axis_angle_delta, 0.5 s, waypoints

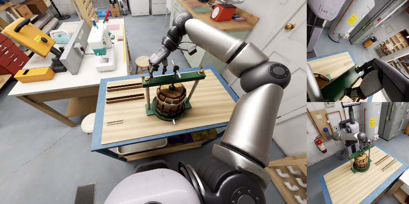R 482 -96 1168, 0 1 -100, -29 96 0, 31, tips 13 8 104, 12 67 105, 6 37 62, -8 33 55. Base. Head -10 56. Camera 123 -14 1488, 55 -10 -83, -17 -98 0

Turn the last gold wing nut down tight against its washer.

position: -0.5 4.0 1.1; rotation: -0.03 0.04 -1.00 1.1; gripper: 3.4; thumb: 0.0 0.0 0.0; index: 0.3 0.6 0.1; middle: 0.0 0.0 0.0; ring: 0.0 0.1 -0.1
base: 0.0 0.0 0.0
head: -0.1 0.0
